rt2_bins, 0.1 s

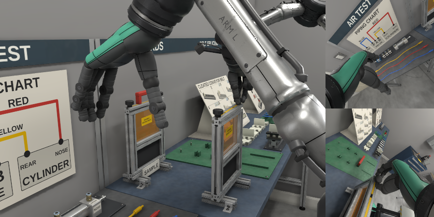R 404 -136 279, -2 -6 -100, -3 -100 6, 17, tips 12 31 124, 25 63 126, 6 63 125, -10 43 56, -22 42 51. L 381 460 359, 0 0 -100, -100 0 0, 96, tips 15 12 123, 21 -106 124, 4 -106 125, -13 -107 122, -28 -104 102. Base. Camera 105 806 465, 51 -83 -21, -85 -52 -2

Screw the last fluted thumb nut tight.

0 128 128 128 128 128 128 205 128 128 128 128 128 128 128 128 128 128 128 128 128 128 128 128 128 128 128 128 128 0 128 128 128 128 128 128 128 128 128 128 128 128 128 128 128 128 128 128
